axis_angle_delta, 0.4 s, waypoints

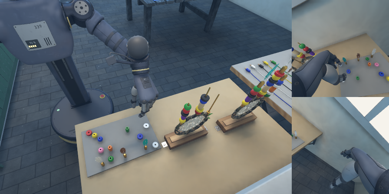R 540 -220 1035, 0 0 -100, 100 0 0, 96, tips 15 -12 123, 21 106 124, 4 106 125, -13 107 122, -28 104 102. L 605 288 896, 1 -27 -96, -99 -15 3, 18, tips 15 -24 124, 15 -71 126, 7 -43 74, -10 -40 66, -22 -39 60. Base. Camera 907 179 1362, -57 27 -77, 41 91 2

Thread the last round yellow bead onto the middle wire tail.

right position: 0.0 0.0 0.0; thumb: 0.0 0.0 0.0
left position: -1.9 -10.5 -6.8; rotation: -0.11 -0.01 -0.99 26.0; gripper: 1.9; thumb: 0.0 0.0 0.0; index: 0.0 0.0 0.0; middle: 0.0 0.0 0.1; ring: 0.0 0.0 0.0; little: 0.0 0.0 -0.1
base: 0.0 0.0 0.0
